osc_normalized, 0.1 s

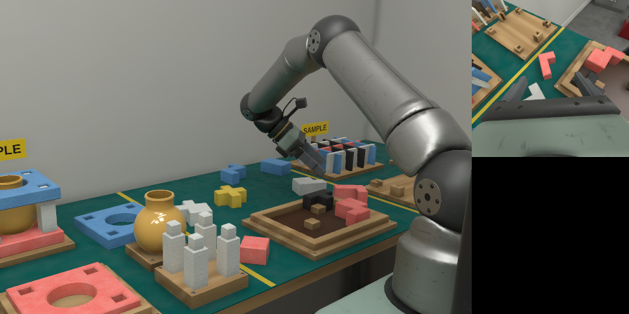R 537 -292 91, -58 -50 -64, -65 76 1, 97. Base. Camera -258 638 440, 75 -61 -27, -63 -78 2

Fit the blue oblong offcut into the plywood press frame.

[0.172, -0.057, 0.000, -0.017, 0.015, 0.199, -0.77, 0.000, 0.000, 0.000]
